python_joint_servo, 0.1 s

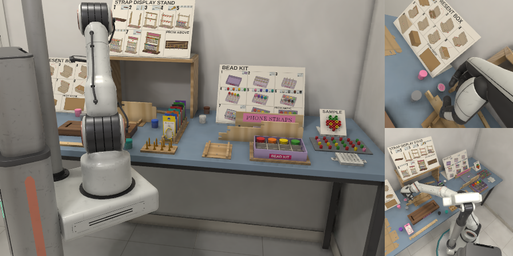R joints -70 22 91 -5 31 -12, 280 679 125, 2 5 -100, 31 95 6, 16, tips 24 40 155, 24 93 157, 9 61 105, -14 57 94, -30 55 85. Torso joints 401. Base. Camera -269 -929 543, 54 77 -34, 82 -57 1
arm.servo_j([-1.220, 0.391, 1.581, -0.091, 0.540, -0.203])
arm.gripper.move(0.016)
arm.move_thumb(0.024, 0.040, 0.155)
arm.move_index(0.024, 0.093, 0.157)
arm.move_middle(0.009, 0.061, 0.105)
arm.move_ring(-0.014, 0.057, 0.094)
arm.move_little(-0.030, 0.055, 0.085)
torso.move(0.401)
base.move(0.000, 0.000, 0.000)

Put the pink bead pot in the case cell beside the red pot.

arm.servo_j([-1.270, 0.498, 1.455, -0.056, 0.559, -0.251])
arm.move_middle(0.009, 0.062, 0.106)
